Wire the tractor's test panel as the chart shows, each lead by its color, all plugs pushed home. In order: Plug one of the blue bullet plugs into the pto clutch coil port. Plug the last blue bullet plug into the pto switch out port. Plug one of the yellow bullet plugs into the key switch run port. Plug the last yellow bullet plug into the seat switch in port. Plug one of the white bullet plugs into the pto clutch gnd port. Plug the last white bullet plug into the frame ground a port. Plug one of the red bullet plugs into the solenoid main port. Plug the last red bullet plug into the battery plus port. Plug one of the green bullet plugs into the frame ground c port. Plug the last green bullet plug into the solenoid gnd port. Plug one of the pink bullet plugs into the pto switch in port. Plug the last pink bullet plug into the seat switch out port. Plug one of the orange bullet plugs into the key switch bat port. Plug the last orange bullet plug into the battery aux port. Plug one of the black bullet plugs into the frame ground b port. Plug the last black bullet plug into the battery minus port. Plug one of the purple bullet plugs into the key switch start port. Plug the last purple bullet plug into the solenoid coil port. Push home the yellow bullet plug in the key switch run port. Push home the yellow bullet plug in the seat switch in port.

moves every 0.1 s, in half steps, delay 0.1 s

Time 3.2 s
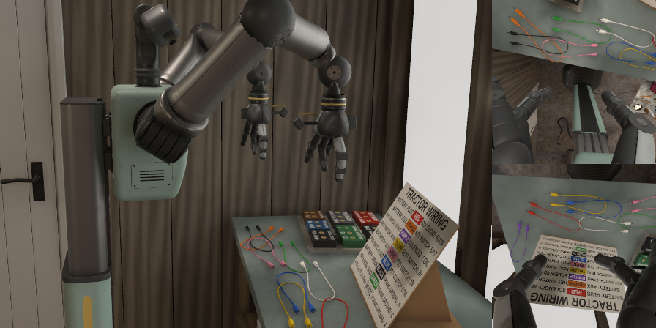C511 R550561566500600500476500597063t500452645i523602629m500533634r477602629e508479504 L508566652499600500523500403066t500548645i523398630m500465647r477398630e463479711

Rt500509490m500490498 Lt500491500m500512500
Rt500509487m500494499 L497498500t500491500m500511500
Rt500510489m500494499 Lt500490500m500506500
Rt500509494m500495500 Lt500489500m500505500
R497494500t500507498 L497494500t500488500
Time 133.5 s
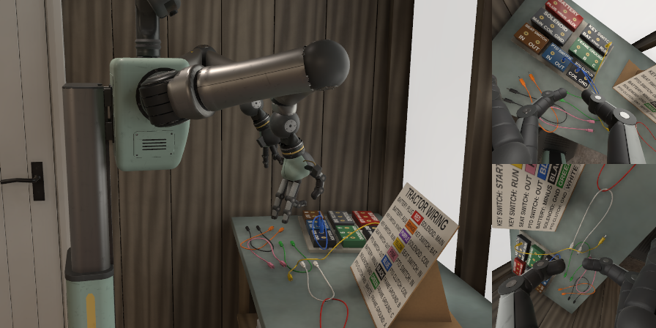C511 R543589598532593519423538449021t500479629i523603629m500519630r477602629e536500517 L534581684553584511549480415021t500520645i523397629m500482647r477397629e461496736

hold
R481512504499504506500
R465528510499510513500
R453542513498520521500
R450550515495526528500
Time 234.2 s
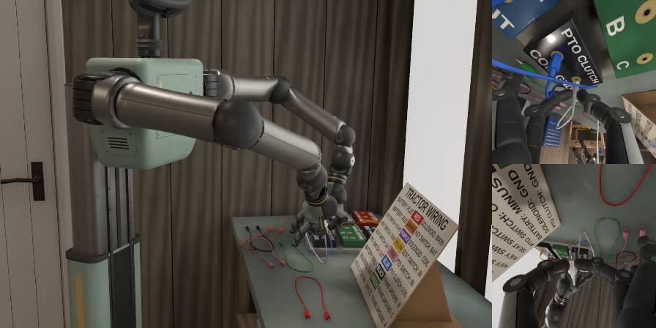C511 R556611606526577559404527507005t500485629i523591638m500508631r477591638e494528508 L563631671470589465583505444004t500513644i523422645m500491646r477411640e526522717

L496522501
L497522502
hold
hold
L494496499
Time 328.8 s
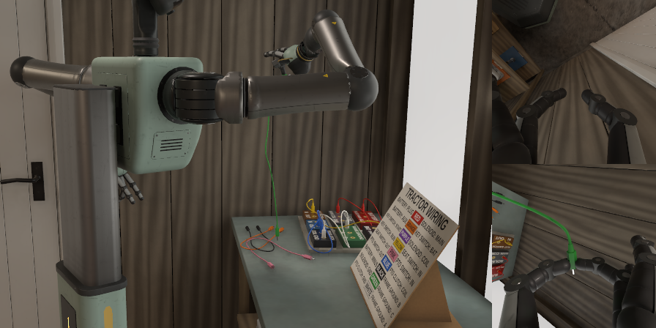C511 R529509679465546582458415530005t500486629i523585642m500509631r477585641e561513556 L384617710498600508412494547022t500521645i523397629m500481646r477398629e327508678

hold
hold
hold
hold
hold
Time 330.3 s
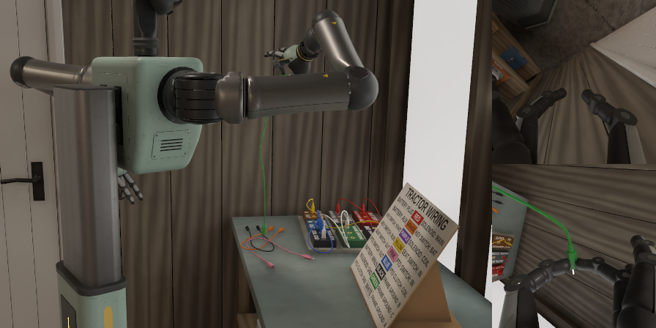C511 R529509679465546582458415530005t500486629i523585642m500509631r477585641e561513556 L384617710498600508412494547022t500521645i523397629m500481646r477398629e327508678

hold
hold
hold
hold
hold
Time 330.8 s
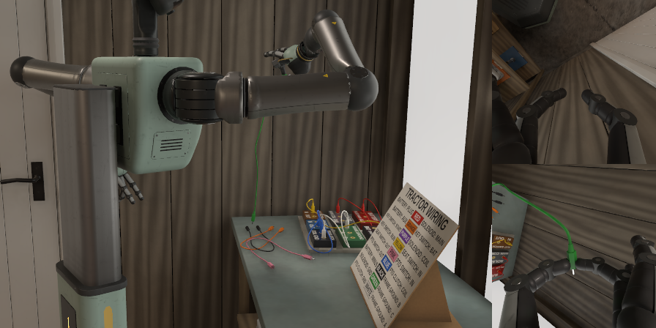C511 R529509679465546582458415530005t500486629i523585642m500509631r477585641e561513556 L384617710498600508412494547022t500521645i523397629m500481646r477398629e327508678

hold
hold
hold
hold
hold
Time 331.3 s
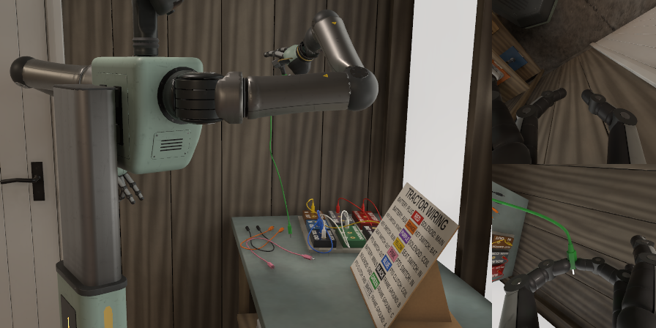C511 R529509679465546582458415530005t500486629i523585642m500509631r477585641e561513556 L384617710498600508412494547022t500521645i523397629m500481646r477398629e327508678

hold
hold
hold
hold
hold
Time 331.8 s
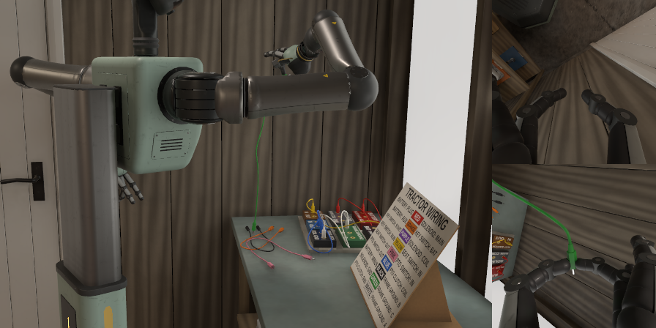C511 R529509679465546582458415530005t500486629i523585642m500509631r477585641e561513556 L384617710498600508412494547022t500521645i523397629m500481646r477398629e327508678

hold
hold
hold
hold
hold
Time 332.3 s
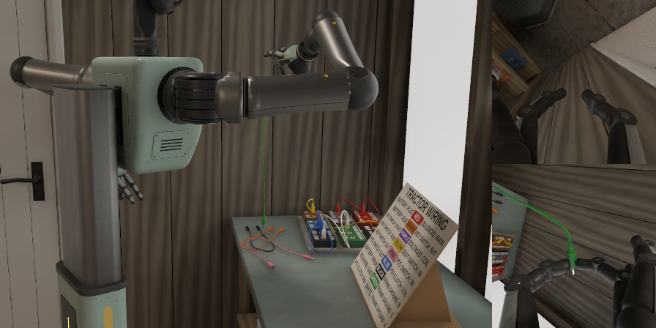C511 R529509679465546582458415530005t500486629i523585642m500509631r477585641e561513556 L384617710498600508412494547022t500521645i523397629m500481646r477398629e327508678

hold
hold
hold
hold
hold
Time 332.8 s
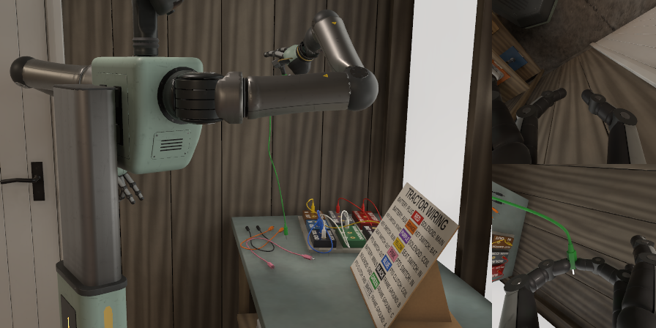C511 R529509679465546582458415530005t500486629i523585642m500509631r477585641e561513556 L384617710498600508412494547022t500521645i523397629m500481646r477398629e327508678

hold
hold
hold
hold
hold
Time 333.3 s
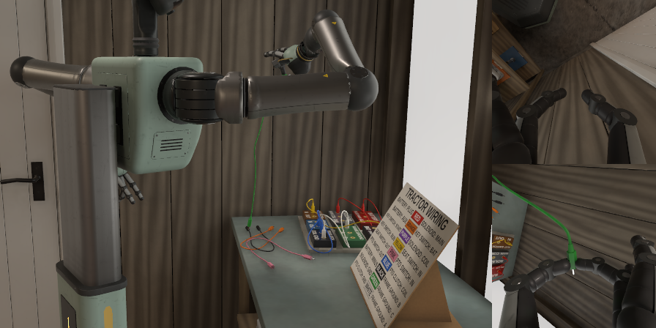C511 R529509679465546582458415530005t500486629i523585642m500509631r477585641e561513556 L384617710498600508412494547022t500521645i523397629m500481646r477398629e327508678

hold
R505498472502498499500
R510498444504496495500
R518498417504498492500
R522498399503498491500
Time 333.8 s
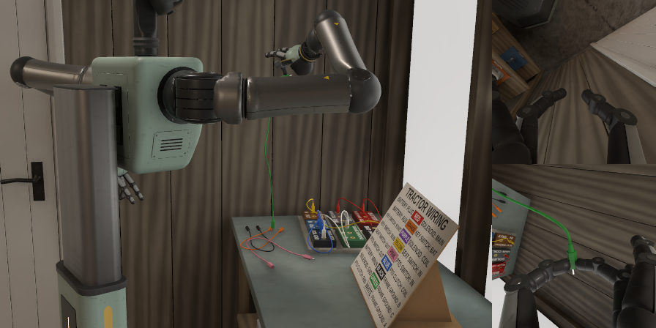C511 R531509670466546582454416528005t500486629i523585642m500509631r477585641e562515546 L384617710498600508412494547022t500521645i523397629m500481646r477398629e327508678

R523498394501500492500
R522498392500502490500
R522496395499504491500
R522498395498506494500
R522498395498508497500
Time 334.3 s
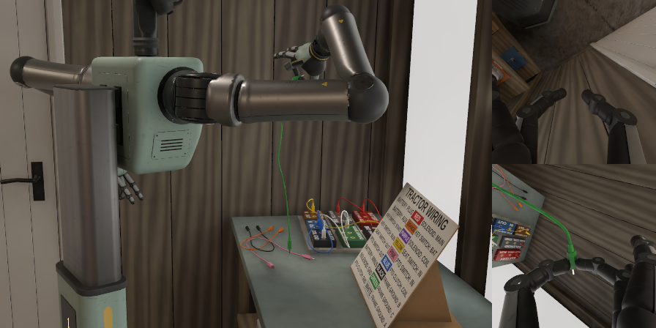C511 R538509641473548583448420529005t500486629i523585642m500509631r477585641e557517519 L384617710498600508412494547022t500521645i523397629m500481646r477398629e327508678

R523498394499510498500e451496391
R523498394500512500500
R523496394500512503500
R522498395502514506500
R522500395504516509500
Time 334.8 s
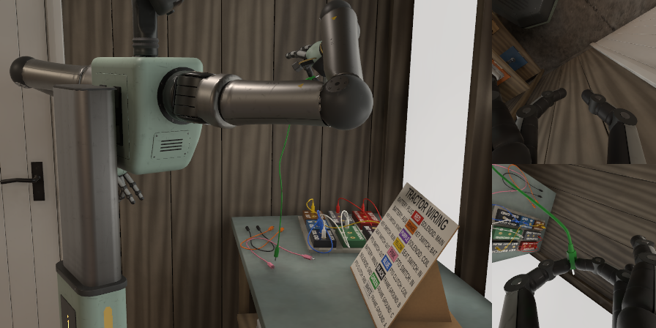C511 R545509613483547586453419535005t500486629i523585642m500509631r477585641e538515488 L384617710498600508412494547022t500521645i523397629m500481646r477398629e327508678

R522502395505516511500
R522504395506518513500e361464412
R520514396506520515500e363474430
R520522403505520518500e380486450
R517526427503516518500
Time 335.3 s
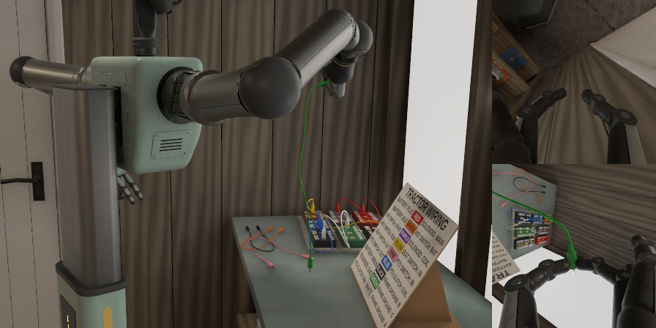C511 R551512585492541591471412537005t500486629i523585642m500509631r477585641e502508466 L384617709498600509412494547022t500521645i523397629m500481646r477398629e327508679

R511524453501512512500
R505520479500506507500
R502518496
R501516502
R500514500
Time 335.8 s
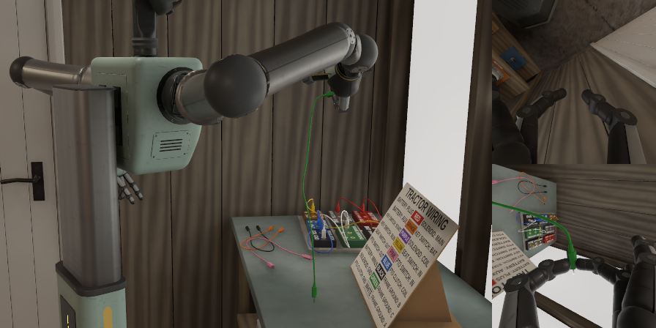C511 R552517579495540591478410538005t500486629i523585642m500509631r477585641e495508463 L384617709498600509412494547022t500521645i523397629m500481646r477398629e327508679

R499514498
R499514498
R500514500
R500518503i500501499r500501500
R498528521498500501500
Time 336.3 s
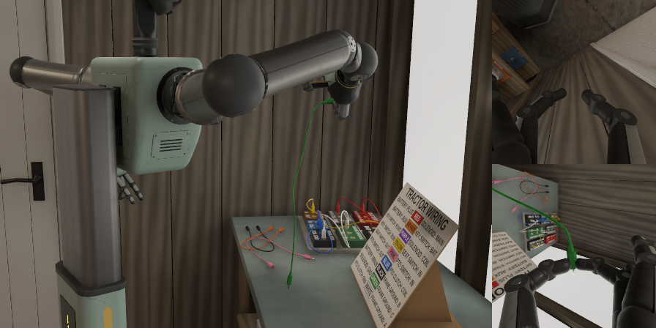C511 R552521579495540591478410538005t500486629i523585641m500509631r477585641e494507463 L384617709498600509412494547022t500521645i523397629m500481646r477398629e327508679

R497540541498500504500
R496556564494502512500
R497566576487502519500
R496570581484504526500
R499570579481506528500
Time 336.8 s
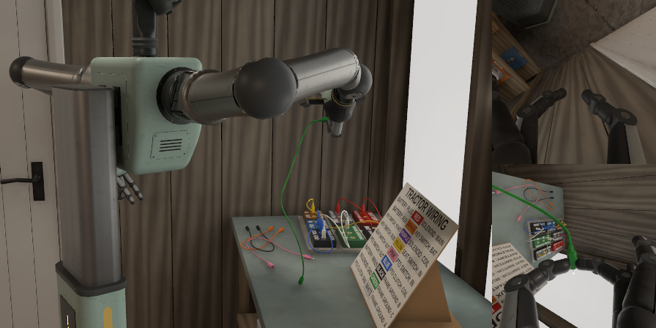C511 R552537596490547588491412546005t500486629i523586641m500509631r477586641e512510470 L384617709498600509412494547022t500521645i523397629m500481646r477398629e327508679

R497568576477506530500
R497566573477506530500
R499568572476508532500
R503568571476508532500
R506566569475510530500e581540595
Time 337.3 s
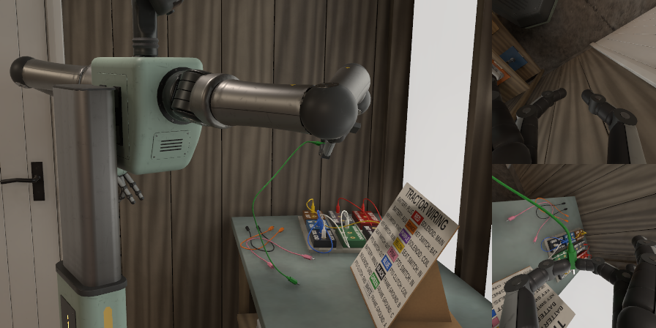C511 R552556616479560577519425563005t500486629i523586641m500509631r477586641e540522490 L384617710498600509412494547022t500521645i523397629m500481646r477398629e327508679

R507568566472510529500e569532598
R510570564472512527500
R512572562471512525500
R513574564473512524500
R514574566473512521500
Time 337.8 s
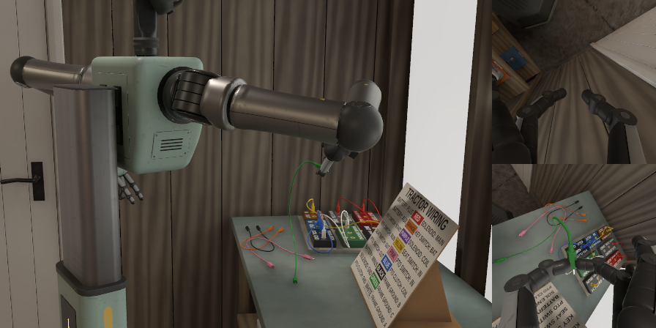C511 R556578636467572561545455577005t500486629i523586641m500509631r477586641e556531518 L384617710498600508412494547022t500521645i523397629m500481646r477398629e327508678

R514578566475512520500
R515574563479510515500
R513560550485508510500
R507540531491506504500e505504553
R502518513
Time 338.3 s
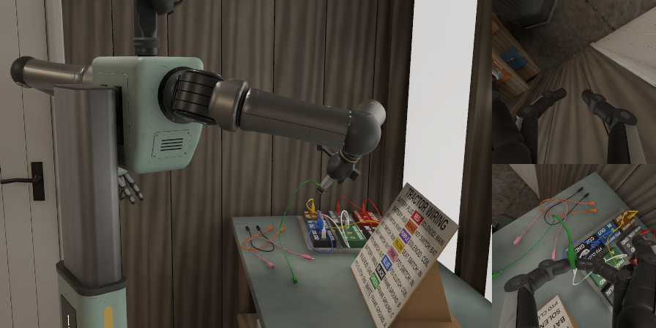C511 R559594649463577552555473579005t500486629i523586641m500509631r477586641e560536542 L384617710498600508412494547022t500521645i523397629m500481646r477398629e327508678

R501502502500502500500
hold
hold
hold
hold
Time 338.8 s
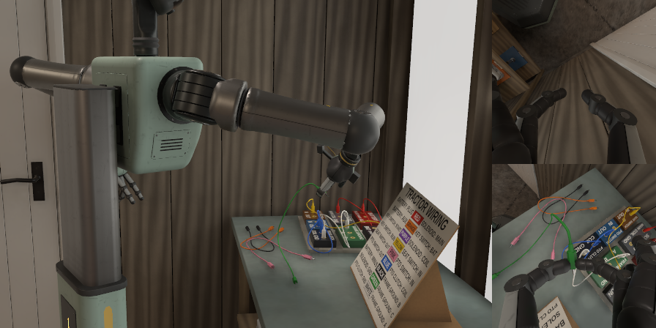C511 R559595650463577552556473579005t500486629i523586641m500509631r477586641e560536543 L384617710498600508412494547022t500521645i523397629m500481646r477398629e327508678

hold
hold
hold
L503500498500502500500
L513502501499508498500
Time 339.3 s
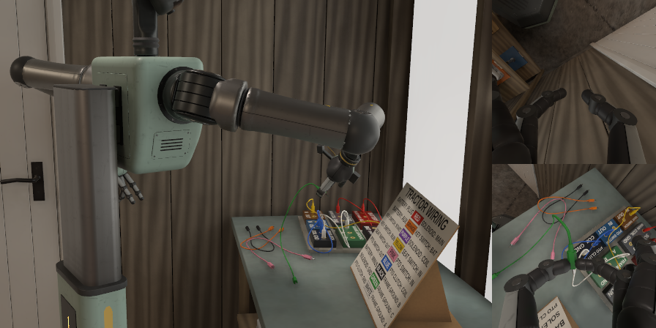C511 R559594650463577553556473579005t500486629i523586641m500509631r477586641e560536543 L384617710498600508412494547022t500521645i523397629m500481646r477398629e327508679

L529504504498514494500
L546506507498524490500
L563508510495532486500e513522532
L580508513496540483500e521530544
L596506511498550480500e529530553
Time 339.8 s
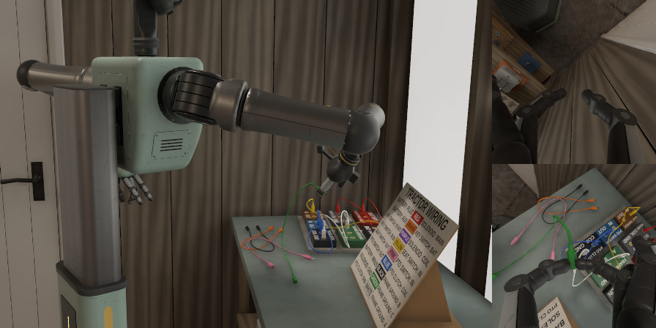C511 R559595650463577552556473579005t500486629i523586641m500509631r477586641e560536543 L401619713511599504430506571022t500521645i523397629m500481646r477398629e331512687

L610502511501558477500e536530558
L622496510502564474500e542528564
L631488506505568472500e550524568
Re500500503 L642480504507574468500e560522568
L648472499513580466500e570522568
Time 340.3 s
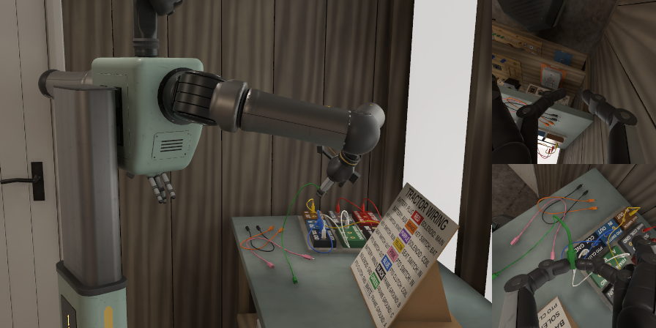C511 R559594650463577552556473579005t500486629i523586641m500509631r477586641e560536543 L433618715533594493482513597022t500521645i523397629m500481646r477398629e343519704

L651462493516582464500e577512568
L649456486520584462500
L649446479525586458500
L644438473529586458500
L639432464532586458500e596484550
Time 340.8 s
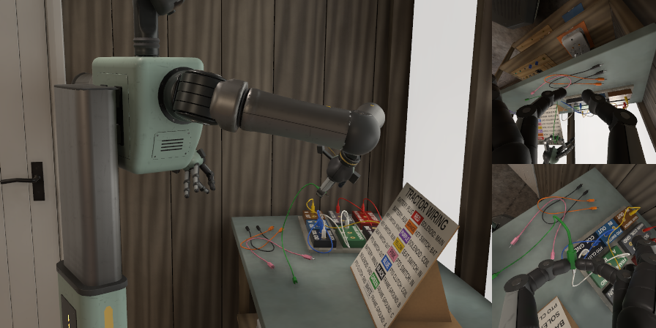C511 R559595650463577552556473579005t500486629i523586641m500509631r477586641e560536543 L475605711552582475559486580022t500521645i523397629m500481646r477398629e366520721

L631428460534584457500e600474542
L618426457534580457500e597466535
L608426452534576457500e594462527
R498496497 L595428451534572457500e590460518
L581434448533566460500e583462511
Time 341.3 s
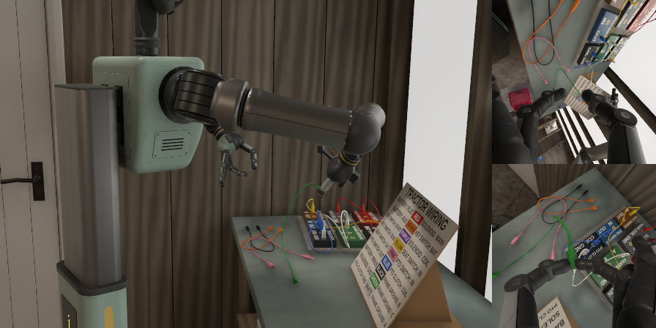C511 R559594650463577553556473579005t500486629i523586641m500509631r477586641e560535542 L507586699557570457580441511022t500521645i523397629m500481646r477398629e392511729

L569436449530562462500e578464504
L559440452528556466500e570464500
L551448457524548468500e559466498
L540458463521540474500e553470495
L529466468517532479500e544474494
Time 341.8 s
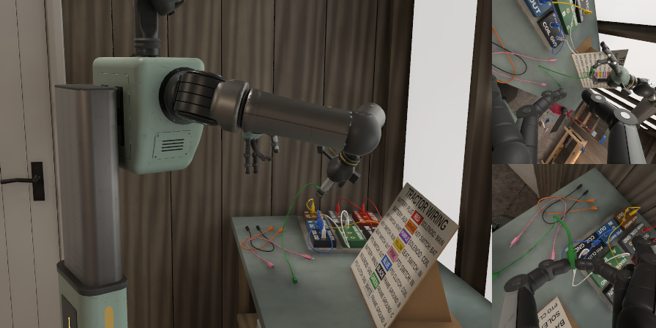C511 R559594650463577553556473579005t500486629i523586641m500509631r477586641e560536542 L523571686553565445549424457022t500521645i523397629m500481646r477398629e409501729

L521474474513526484500
L515480483511518488500
L506488488504510492500
hold
L497498500500500500500
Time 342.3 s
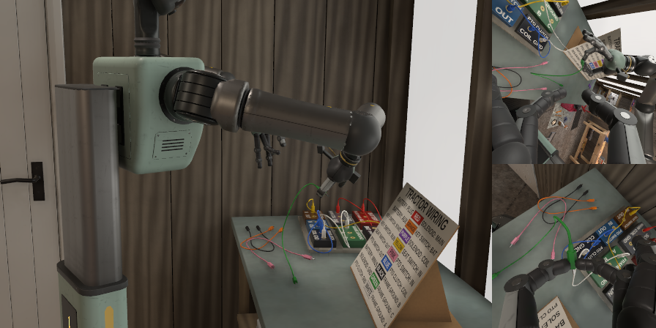C511 R559594650463577553556473579005t500486629i523586641m500509631r477586641e560536542 L526567683551564442537423448022t500521645i523397629m500481646r477398629e413498728

L497498500
hold
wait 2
L497500500
hold
hold
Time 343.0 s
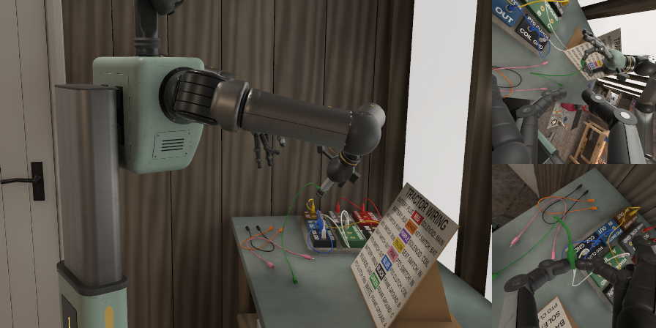C511 R559594650463577553556473579005t500486629i523586641m500509631r477586641e560536542 L526568683551564443537423448022t500521645i523397629m500481646r477398629e413498728

L501500494
L514512478
L531524457
L549538434
L562550418
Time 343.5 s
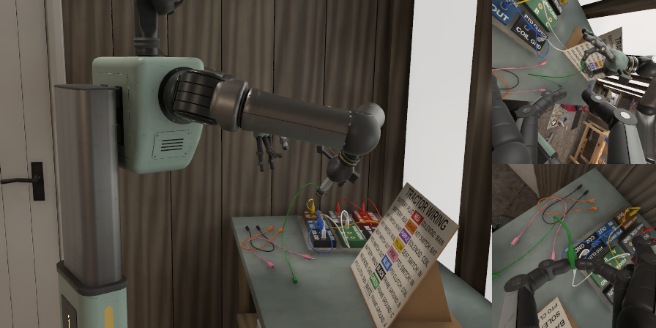C511 R559594650463577552556473579005t500486629i523586641m500509631r477586641e560536542 L531571677551564443537423448022t500521645i523397629m500481646r477398629e422501728

L567556414e602526478
L564556417e601530471
L547546438e575528475
L529534461e550522480
L510516483e525514490
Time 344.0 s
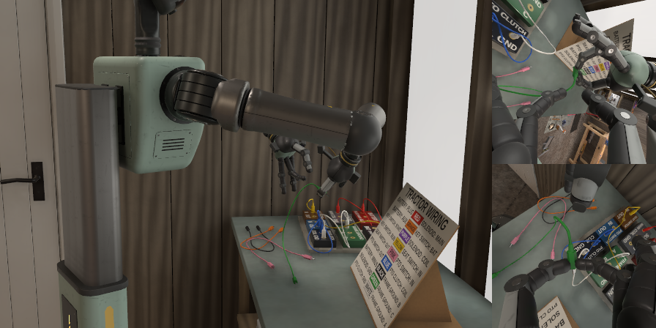C511 R560595650463577553556473579005t500486629i523586641m500509631r477586641e560536542 L547586657551564442537424447022t500521645i523397629m500481646r477398629e444507722

hold
hold
hold
hold
L499498498
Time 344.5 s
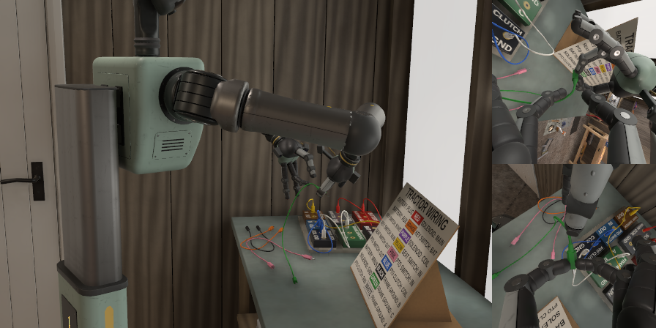C511 R559595650463577553556473579005t500486629i523586641m500509631r477586641e560536542 L548587656551564443537423448022t500521645i523397629m500481646r477398629e444508721

L502502496
L508508490
L514516485500502497500
L521524481499504496500
L522524482
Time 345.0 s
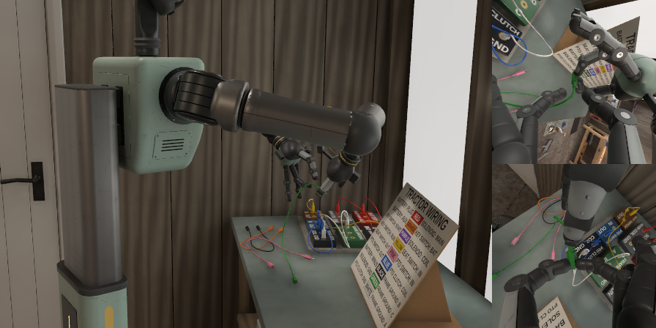C511 R559594650463577553556473579005t500486629i523586641m500509631r477586641e560536542 L550590654551564442536423447022t500521645i523397629m500481646r477398629e449511720

L518518487
L510508493
hold
hold
hold
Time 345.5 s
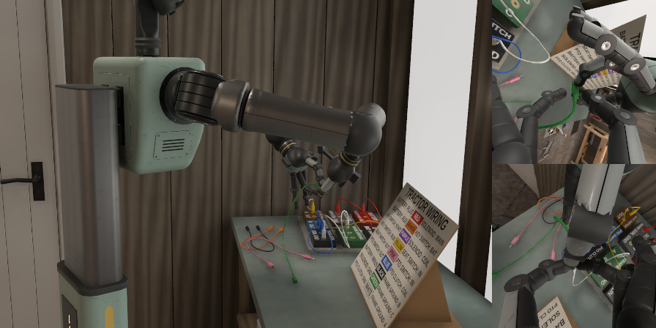C511 R559594650463577553556473579005t500486629i523586641m500509631r477586641e560536542 L554593651551563442535423447022t500521645i523397629m500481646r477398629e452513718

hold
hold
hold
L498498501
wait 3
L497500495t500497500m500503500
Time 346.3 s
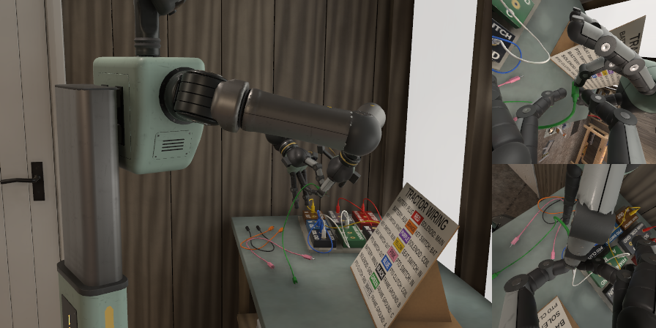C511 R559594650463577553556473579005t500486629i523586641m500509631r477586641e560536542 L554593651551563442535423447022t500521645i523397629m500481646r477398629e452513718

L495502493t500496500m500504500
Lm500505500
Lt500496500m500505500
Lt500496500m500505500
Lt500496500m500505500
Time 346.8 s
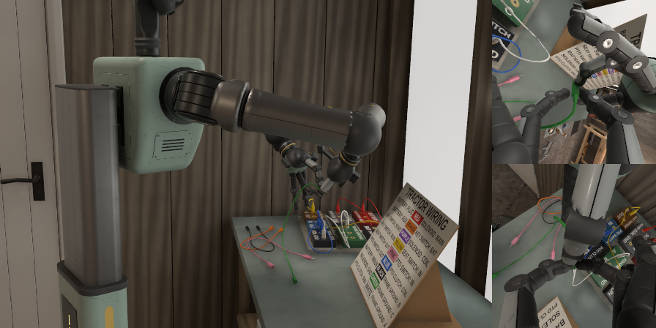C511 R559595650463577553556473579005t500486629i523586641m500509631r477586641e560536542 L554594651551563442535423447011t500516645i523397629m500488646r477398629e452513718

Lt500501500m500505500
Lt500499500m500501500
Lt500489496i500503503m500516492r500503502
Lt500478490i500506505m500530482r500506505
Lt500472484m500538473r500506505
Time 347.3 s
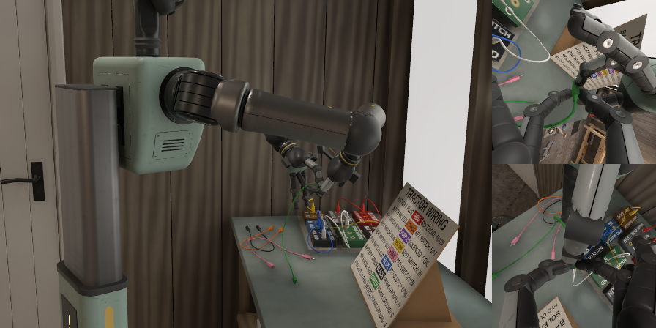C511 R559594650463577553556473579005t500486629i523586641m500509631r477586641e560536542 L554594651551563442535423447006t500514645i523399631m500491646r477400631e452513718

Li500506505r500506505
Rt500502499m500497498 Lt500473485i500506505m500538473r500506505
Rt500501499m500499499 Li500507505r500507505
Rt500499500m500501500 Li500507505r500507504
L497498500r500507504
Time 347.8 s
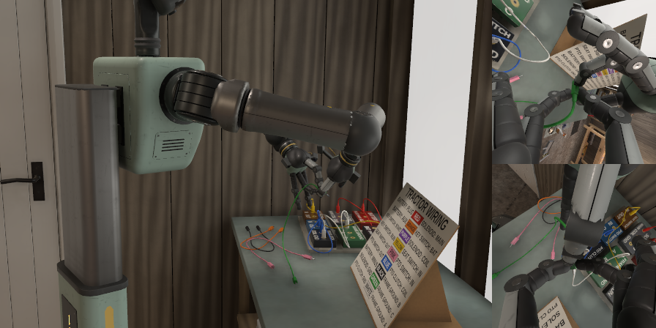C511 R559595650463577553556473579006t500486629i523586641m500510631r477586641e560536542 L554594651551563442535423447004t500513644i523409639m500491646r477410639e452513718

Rt500498500m500501500 Lt500474486i500505503r500507504
Rm500502500 Lr500507504
Rt500496500m500503500 Lr500507504
Rt500493500i500506497m500508500r500505497 Li500503502r500506503
Ri500510494r500511493
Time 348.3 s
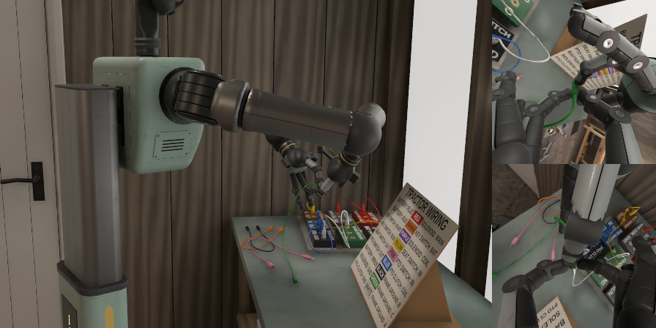C511 R559594650463577553556473579016t500481629i523589639m500515631r477588640e560536542 L554594651551563442535423447004t500513644i523415642m500491646r477421644e452513718

Rt500497500i500511493m500506500r500512492
Ri500510492r500509493 Li500500499
Ri500507494r500505495
R500496497i500505496r500504497 Li500500499r500501500
R519490482r500503498 Li500504502
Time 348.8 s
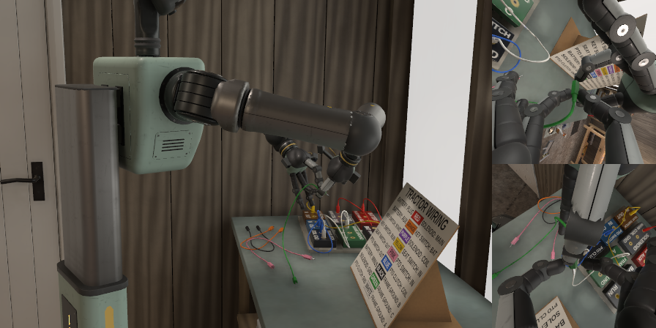C511 R560594650463577553556473579022t500479629i523601630m500519631r477597634e560536542 L554594651551563442535423447004t500513644i523416642m500491646r477422645e452513718

R537484459500498497500 Li500506503
R536486429500492493500r500504496
R520490406501482487500r500504497
R495498401502472479500
R472504407503464473500
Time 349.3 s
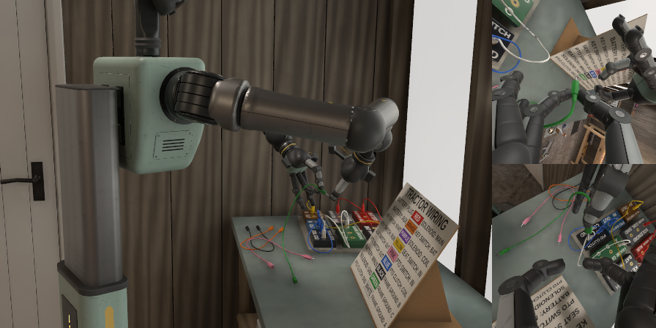C511 R566592630465580549542467584022t500479629i523602630m500519631r477602630e558531528 L554594650551563442535423447004t500513644i523422645m500491646r477423645e452513718

R462508417502460472500e485482440
R460508425501456470500e488476452
R462510429501452470500
R462510429499452471500
R464508430499450471500
